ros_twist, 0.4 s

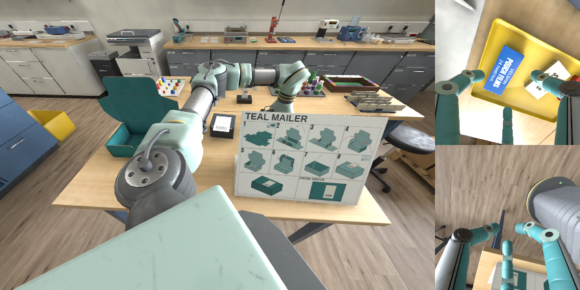R 452 -247 160, 2 0 -100, -70 71 -1, 30, tips 0 -23 147, 20 12 147, -20 12 147. L 543 386 81, 0 0 -100, -36 93 1, 86, tips 0 51 147, 44 -25 147, -44 -25 146. Base. Head 60 46. Camera 66 71 511, 34 61 -72, 87 -50 0

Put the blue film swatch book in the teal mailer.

right_twist: {linear: {x: 0.000, y: 0.000, z: 0.000}, angular: {x: 0.00, y: 0.00, z: 0.00}}
right_gripper: {position: 0.030}
right_thumb: {thumb_x: 0.000, thumb_y: 0.000, thumb_z: 0.000}
right_index: {index_x: 0.000, index_y: 0.000, index_z: 0.000}
right_middle: {middle_x: 0.000, middle_y: 0.000, middle_z: 0.000}
left_twist: {linear: {x: 0.000, y: 0.001, z: -0.008}, angular: {x: -0.01, y: 0.00, z: 0.01}}
left_gripper: {position: 0.086}
left_thumb: {thumb_x: 0.000, thumb_y: 0.000, thumb_z: 0.000}
left_index: {index_x: 0.000, index_y: 0.000, index_z: 0.000}
left_middle: {middle_x: 0.000, middle_y: 0.000, middle_z: 0.000}
cmd_vel: {linear: {x: 0.000, y: 0.000}, angular: {z: 0.000}}
head: {pan: 0.00, tilt: 0.00}
